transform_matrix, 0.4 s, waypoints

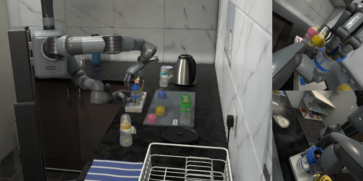R 496 -137 144, 1 1 -100, -97 -25 -1, 49, tips 17 12 124, 26 79 125, 6 77 124, -14 42 57. L 496 -132 65, 90 -34 -26, -35 -94 -1, 49, tips 16 -14 124, 26 -79 125, 6 -80 124, -14 -42 56. Base. Camera 138 -1927 727, 19 93 -32, 98 -20 -1
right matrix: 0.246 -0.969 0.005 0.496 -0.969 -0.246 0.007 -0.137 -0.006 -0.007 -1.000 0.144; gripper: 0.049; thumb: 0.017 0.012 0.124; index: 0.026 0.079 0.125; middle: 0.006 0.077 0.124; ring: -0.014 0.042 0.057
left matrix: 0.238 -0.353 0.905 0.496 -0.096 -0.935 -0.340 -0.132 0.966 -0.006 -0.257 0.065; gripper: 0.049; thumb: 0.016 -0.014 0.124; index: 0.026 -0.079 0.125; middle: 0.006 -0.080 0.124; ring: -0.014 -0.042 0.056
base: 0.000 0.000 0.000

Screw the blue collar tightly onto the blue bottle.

right matrix: 0.621 -0.784 0.010 0.496 -0.784 -0.621 0.003 -0.138 0.004 -0.010 -1.000 0.144; gripper: 0.034; thumb: 0.019 0.037 0.120; index: 0.025 0.066 0.123; middle: 0.006 0.065 0.121; ring: -0.013 0.042 0.057
left matrix: 0.238 -0.354 0.905 0.495 -0.097 -0.935 -0.340 -0.132 0.966 -0.007 -0.257 0.065; gripper: 0.034; thumb: 0.019 -0.038 0.119; index: 0.026 -0.066 0.123; middle: 0.006 -0.067 0.121; ring: -0.013 -0.042 0.056
